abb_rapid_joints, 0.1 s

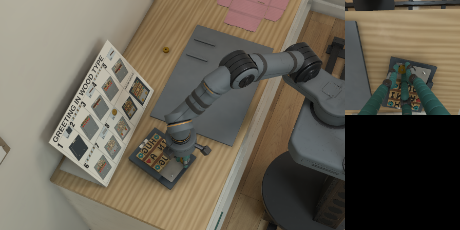R joints 21 -73 51 80 -15 58 -4, 475 297 34, 0 0 -100, -66 75 0, 23. Torso joints 723. Base. Camera 142 884 1644, 24 -40 -88, -91 -41 -6
MoveAbsJ [20.7,-73.4,50.5,80.4,-15.3,57.6,-4.2], vmax, fine, tool0;
g_MoveTo 23.4;
Set_torso [722.5];
Set_base [0.0,0.0,0.0];

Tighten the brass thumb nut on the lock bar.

MoveAbsJ [21.0,-73.7,50.6,80.0,-15.3,57.9,24.4], vmax, fine, tool0;
g_MoveTo 21.5;
